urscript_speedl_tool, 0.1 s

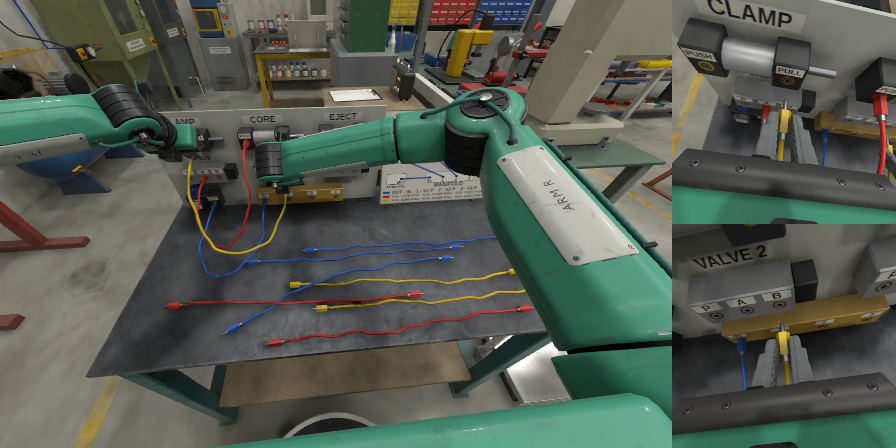R -143 408 590, -7 71 70, 99 0 10, 15. L -365 302 569, -6 71 71, 100 0 9, 15. Base. Head -6 44. Camera 1364, 0 70 72, 100 0 0

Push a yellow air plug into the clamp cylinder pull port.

speedl(in_tool([0.035, 0.000, 0.023, 0.00, 0.00, 0.00]), a=5) # right
rq_move(255) # right
speedl(in_tool([0.035, -0.007, 0.030, 0.00, 0.00, 0.00]), a=5) # left
rq_move(255) # left
set_base([0.000, 0.000, 0.00])
set_head([0.00, 0.00])
